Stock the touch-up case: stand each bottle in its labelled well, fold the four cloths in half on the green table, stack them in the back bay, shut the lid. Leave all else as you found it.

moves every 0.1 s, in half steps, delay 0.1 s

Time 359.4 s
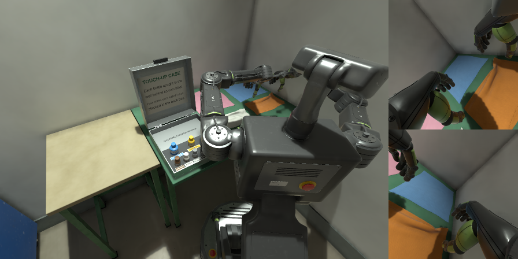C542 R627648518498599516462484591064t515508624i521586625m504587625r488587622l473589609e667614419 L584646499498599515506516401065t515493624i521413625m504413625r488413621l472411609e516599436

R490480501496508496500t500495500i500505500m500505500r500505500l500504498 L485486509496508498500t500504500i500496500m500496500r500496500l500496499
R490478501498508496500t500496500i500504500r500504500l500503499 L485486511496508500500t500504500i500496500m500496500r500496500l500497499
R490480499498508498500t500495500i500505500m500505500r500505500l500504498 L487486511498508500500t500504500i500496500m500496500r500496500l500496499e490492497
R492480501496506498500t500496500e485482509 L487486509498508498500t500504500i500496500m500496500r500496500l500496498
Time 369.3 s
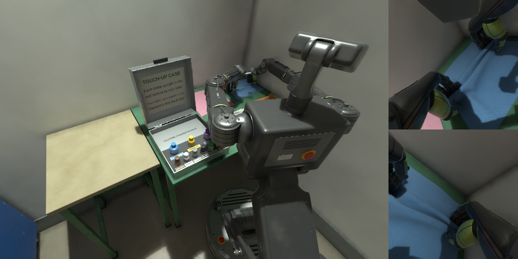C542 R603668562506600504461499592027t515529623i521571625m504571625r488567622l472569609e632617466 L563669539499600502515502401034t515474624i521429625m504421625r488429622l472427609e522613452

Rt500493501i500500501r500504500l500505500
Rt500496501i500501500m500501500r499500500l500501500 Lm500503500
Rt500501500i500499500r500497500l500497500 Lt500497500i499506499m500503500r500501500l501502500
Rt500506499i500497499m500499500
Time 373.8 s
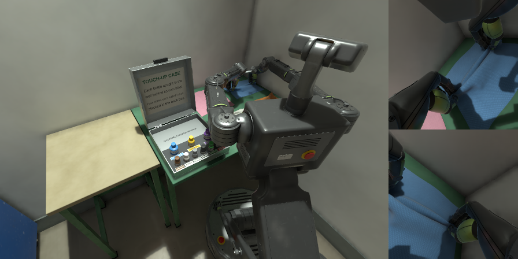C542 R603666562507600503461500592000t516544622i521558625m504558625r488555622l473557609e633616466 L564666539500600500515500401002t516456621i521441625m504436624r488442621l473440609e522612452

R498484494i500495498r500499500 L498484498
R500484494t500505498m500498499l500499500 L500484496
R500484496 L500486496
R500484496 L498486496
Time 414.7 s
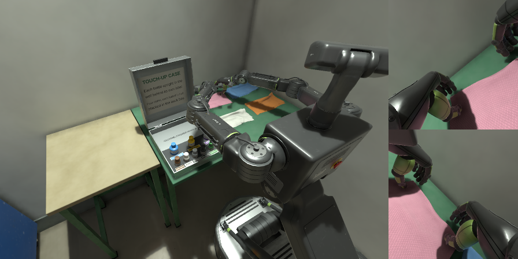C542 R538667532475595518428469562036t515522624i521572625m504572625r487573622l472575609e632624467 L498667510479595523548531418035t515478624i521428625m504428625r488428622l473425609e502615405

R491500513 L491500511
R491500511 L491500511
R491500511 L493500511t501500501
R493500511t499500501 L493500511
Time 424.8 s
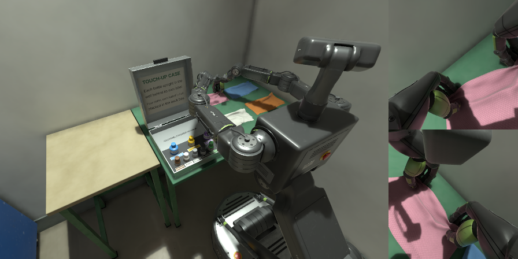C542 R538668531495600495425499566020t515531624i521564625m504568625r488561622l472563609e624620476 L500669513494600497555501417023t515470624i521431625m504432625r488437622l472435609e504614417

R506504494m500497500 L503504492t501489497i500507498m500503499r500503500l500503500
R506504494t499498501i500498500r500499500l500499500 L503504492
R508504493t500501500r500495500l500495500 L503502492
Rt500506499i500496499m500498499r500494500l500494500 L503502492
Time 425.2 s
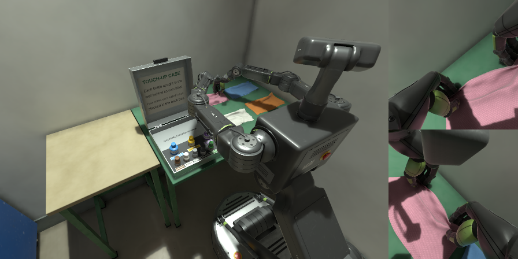C542 R539668530495600495425499566019t516532624i521565625m504566626r488565622l472567609e625620476 L501669512494600497555501417013t516463622i521434625m504435625r488438622l472436609e503614417

R506504494t500510497i500494498m500497499 L503502492m500501500
R506504494i500494498e506496500 Li499504500
R506504494 L504502494t500499500m500502500e502494502
Rm500498500 L503502492r500501500l500501500
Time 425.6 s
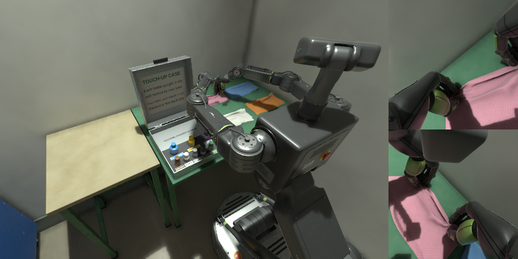C542 R539669529495600495425499566008t516539622i521560624m504564625r488560622l472561609e626620477 L501669511494600497555501417010t516460621i521435624m504436625r488438622l472436609e502614416

R506502494r500499500 Lt500498500i500504499
R506502494i500498500l501499500 L501502492t500498500i500505499m500502500r500502500l500502500
Rm500498500 Lt500498500
Rt500501500 Lt500498500m500502499
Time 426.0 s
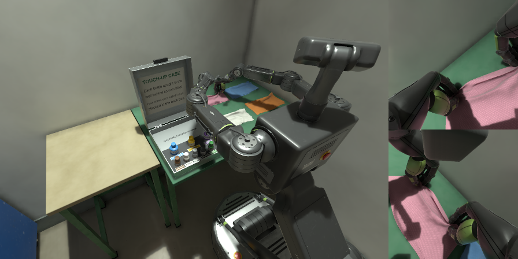C542 R540669529495600495425499566005t516542621i521559624m504564625r488559622l472561609e627619477 L501669511494600497555501417007t516459621i521436625m504437625r488439622l472437609e501613416

Rt500502500m500497500r500499500l500499500 Li500505499m500502499r500502500l500501500
Ri500497499m500497499 Lt500497499m500502499l500501500
Rl500499500 Lm500502500
Rt500503499m500497499r500499500l500499500 Ll500501500
hold
Li500505499
Lr500501500
hold
Lm500502499l500501500
hold
Rr500499500
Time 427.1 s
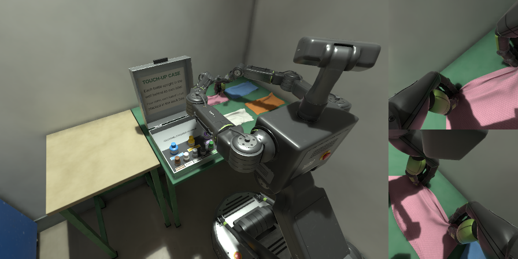C542 R540669529495600495425499566003t516543622i521559624m504562624r488557622l473559609e627619477 L501669510494600497555501417004t516458622i521438625m504439625r488442622l472441609e501613416

hold
hold
R502498496 L502500494
R502496496 L502496494
R502492498i500497499 L500494496
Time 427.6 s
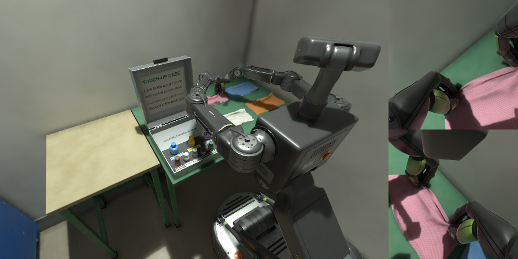C542 R540669529495600495425500566003t516543622i521559624m504561624r488556622l473559609e627619477 L502669510494600497555501417004t516458622i521438625m504439624r488442622l472441609e501613416

R502490498l500499500 L500490496
R502488496 L502488496
R502486496 L502486496
R502484496 L502484496
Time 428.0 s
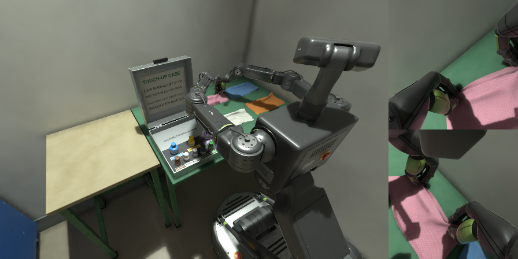C542 R541668528495600495425500566002t516542622i521558624m504561624r488556622l472558609e628619477 L502668510494600497555500417002t516458621i521441624m504440624r488442622l472441609e501612416

R504482496m500499500 L502484496
R504482496 L504484496
R504484498 L504484496
R504484498 L504484496
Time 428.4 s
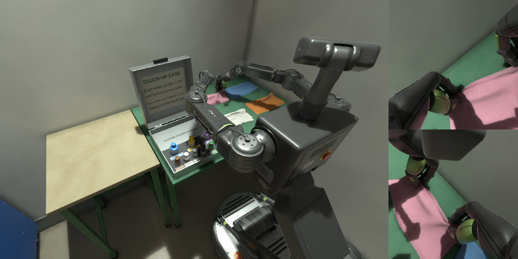C542 R541664528495600495425500566002t516542622i521558624m504560624r488556622l472558609e629617477 L502665510494600497555500417002t516458621i521441624m504440624r488442622l472441609e500610416

R504484496 L504484496
R504484494i499497499 L504484494
R504482496 L504484494
R504482496 L504484496
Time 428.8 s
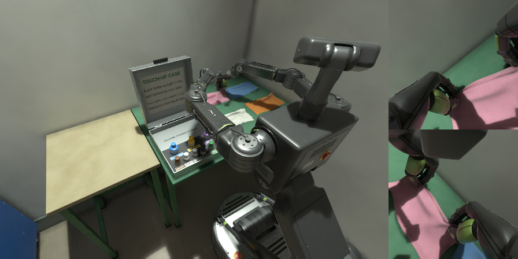C542 R542662528495600495425500566002t516542622i521558624m504560624r488556622l472558609e630616477 L503662509494600497555500417002t516458621i521441624m504440624r488442622l472441609e500609416

R504484496 L504484496
hold
R500494498
hold
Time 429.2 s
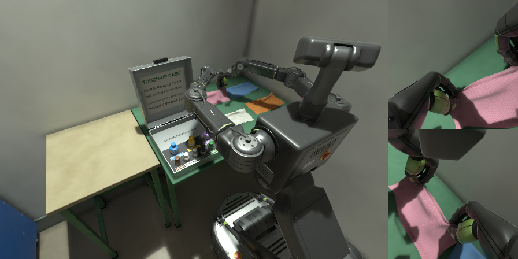C542 R543659528495600495425500566002t516542622i520558624m504560624r488556622l472558609e631615478 L504659509494600497555500417002t516457621i521441624m504440624r488442622l472441609e500608416

hold
R505486492 L505486492
R511474485 L509474485
R513464483 L512462479
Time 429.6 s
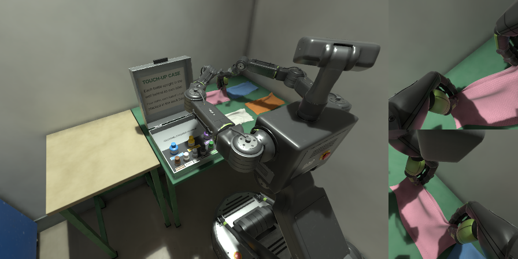C542 R543657527495600495425500566002t516542622i520558624m504560624r488556622l472558609e631615478 L505658508494600496555500417002t516457621i521441624m504440624r488442622l472441609e499607415

R514460479 L514458477
R516456477 L516458475m500501500
R516458477m500499500 L518460473
R516462475e520478500 L518462471e489474491
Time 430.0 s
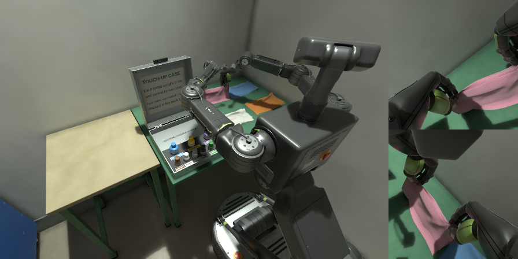C542 R547649523495600495425500566002t516542622i520558624m504560624r488556622l472558609e636611478 L508649504494600497555501417002t516457621i521441624m504440624r488442622l472441609e496603413

R516464469 L518462469t500497500
R519464460 L519464458498500500500
R520466452498498498500 L520468450498500498500m500501500r500501500
R522470446 L522470446498500498500t500497499i500503499m500502500l500501500
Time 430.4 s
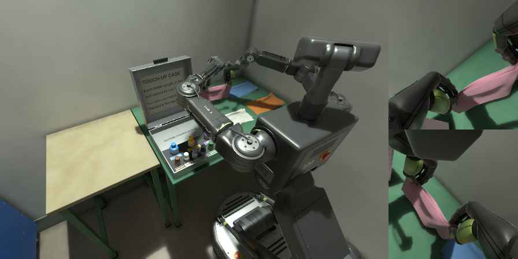C542 R551641516495600495425500566002t516542622i520558624m504560625r488556622l472558609e642607477 L513642496494600496555500417001t516457622i521441624m504440624r488442622l472441609e492597410

R522474442498500498500 L522474442t500496499r500502500
R520476440498500496500 L521478438496500498500l500502500e478484478
R518478440 L517478439i500504499m500502499e478480476
R513480439498500498500 L511480437
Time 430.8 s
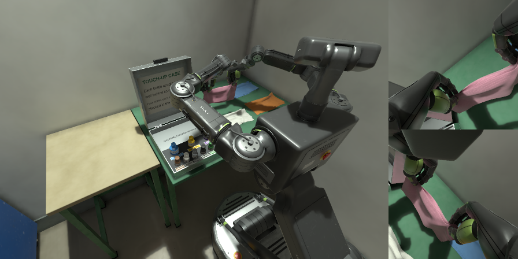C542 R555636503497600494425502566002t516542622i520558624m504560625r488556622l472558609e648605476 L518637483495600495555498417001t516457622i521441624m504441625r488444622l472442609e487594405

R507482435498500498500 L507482435498500498500r500501500
R501484434 L501484434498502498500
R495486436500500500500e498482498 L495488432500506500500t500495498
R487490437502500500500e490484501 L487490433502506500500
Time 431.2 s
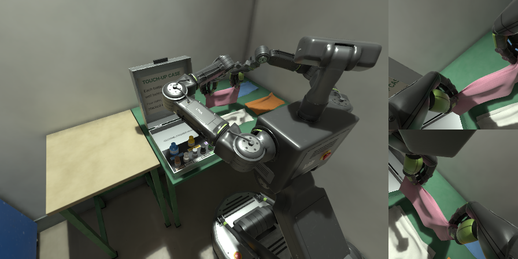C542 R557633489497600493425503566002t516542622i520558624m504560625r488556622l472558609e651603476 L519633469496600494554498416000t516457622i521441625m504441624r488445622l472443609e481591398

R481492435 L483492435502506500500
R477492438502498500500 L477494436500506500500
R475496438 L473496436500506500500
R471496440502500502500 L471496438502508500500e465500434
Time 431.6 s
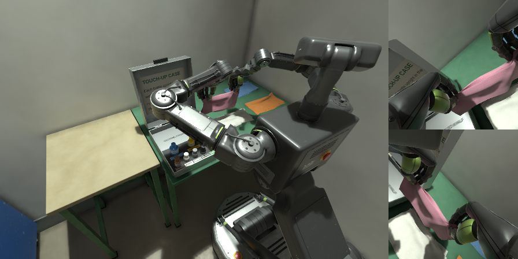C542 R552632476497600495425501566002t516542622i520558624m504560625r488556622l472558609e647600476 L515632455496600496550499414000t516457622i521441625m504441624r488445622l472443609e472592387

R468498442 L467498440502506500500
R464498445 L464498445500504500500
R460498447 L460500447
R456500451 L456500449
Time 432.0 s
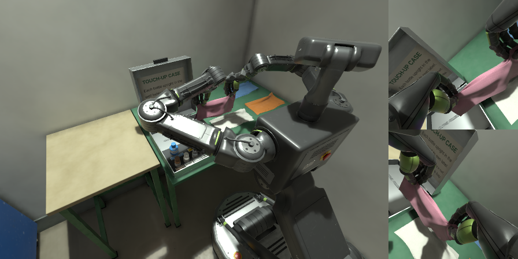C542 R544631464496600496425500566002t516542622i520558624m504560625r488556622l472558609e637598477 L507632443495600498547500412000t516457622i521441625m504441624r488445622l472443609e465593373

R454500453e439486495 L454500453
R452500455e437484491 L452500455m500502500
R451502458 L451500458
R451502460 L449502458
